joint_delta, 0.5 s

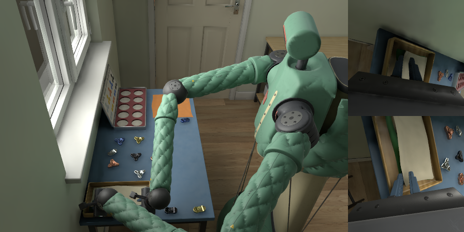R joints 84 -19 -114 75 62 -94 82, 672 359 34, 50 -37 -78, 17 -85 50, 16. L joints 59 61 -76 94 77 -39 49, 868 399 36, 51 -36 -78, 17 -85 50, 16. Torso joints 639. Base. Camera 427 1175 1217, 10 -77 -63, -99 -14 2

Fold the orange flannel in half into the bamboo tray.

R509491512495510499500500 L507513504507512485484500 T502 B500500500
